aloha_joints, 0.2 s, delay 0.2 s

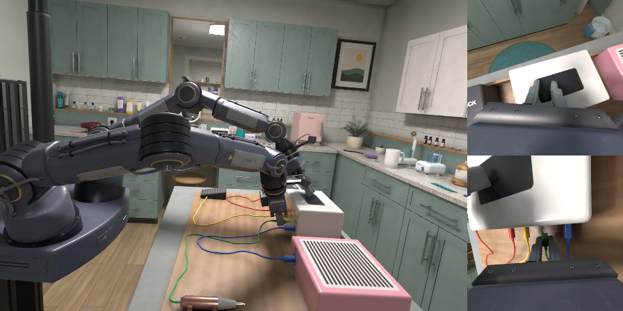R joints 4 70 44 60 -53 51 39, 663 32 901, 26 40 -88, 5 -91 -41, 12. L joints -11 59 -5 50 -10 39 -9, 762 97 979, 55 -19 -81, -33 -94 0, 23. Torso joints 510. Base. Camera 507 -807 1249, 0 98 -19, 100 1 8
[-0.197, 1.030, -0.095, 0.876, -0.175, 0.677, -0.164, 0.21, 0.072, 1.222, 0.763, 1.046, -0.922, 0.884, 0.677, 0.11, 0.510, 0.000, 0.000, 0.000]

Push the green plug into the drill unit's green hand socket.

[-0.192, 1.049, -0.095, 0.866, -0.175, 0.681, -0.166, 0.21, 0.053, 1.248, 0.764, 0.980, -0.914, 0.907, 0.654, 0.00, 0.509, 0.000, 0.000, 0.000]
